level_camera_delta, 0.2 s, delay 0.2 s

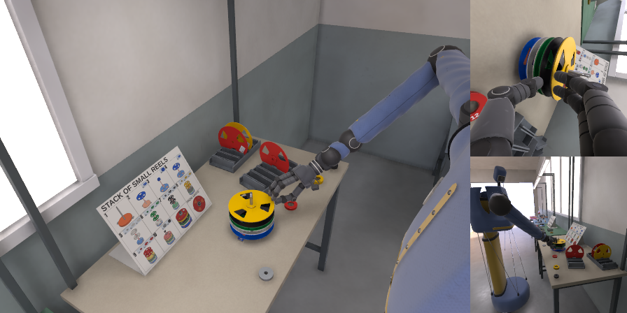R 124 922 1003, -81 52 -27, -50 -85 -16, 19, tips 0 -22 177, 15 19 178, -15 20 178. Base. Camera 1040, -3 58 81, 100 4 0

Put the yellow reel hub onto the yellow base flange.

R511484505500500500516t500490500i500511500m500511500 B500500500
